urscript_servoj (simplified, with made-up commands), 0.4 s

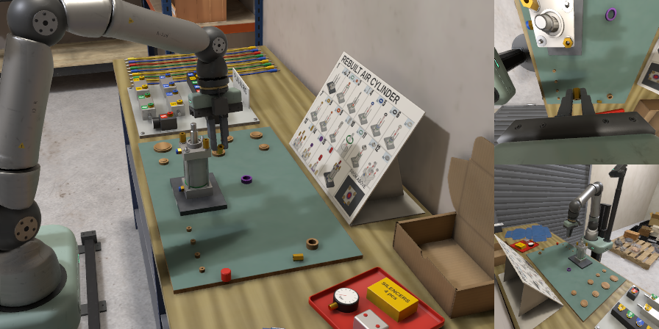R joints -40 15 -21 99 -6 70 -74, 485 136 1069, 1 -20 -98, 100 9 0, 15. Torso joints 487. Base. Camera 244 -1004 1667, 23 84 -49, 96 -26 -1
servoj([-0.6897, 0.2695, -0.3639, 1.7248, -0.1061, 1.2189, -1.2879])
rq_move(221)
set_torso([0.487])
set_base([0.000, 0.000, 0.0000])

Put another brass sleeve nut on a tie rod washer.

servoj([-0.8540, 0.4703, -0.3419, 1.4672, -0.2796, 1.4694, -1.0291])
rq_move(232)
